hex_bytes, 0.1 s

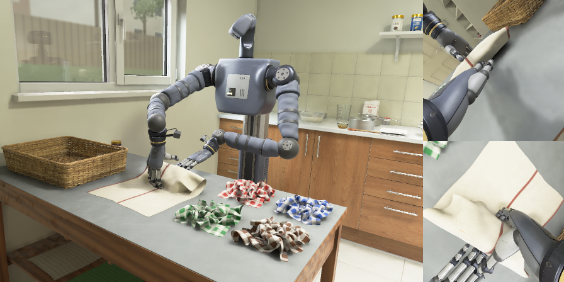R -159 408 1264, 39 73 56, -42 68 -60, 96, tips 15 -23 118, 22 118 116, 4 117 119, -13 118 115, -27 111 97. L -71 457 1375, -14 99 -10, 80 17 57, 30, tips 56 -103 74, 27 -143 97, 5 -153 102, -18 -145 97, -40 -122 85. Base. Camera 463, 1 21 98, 100 -4 0

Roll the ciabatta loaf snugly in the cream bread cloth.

8008008008008008000008008008007FD7EC814800800800800800800800800800800800800800800800B15800800800800800800800800800800800800800800800800800800
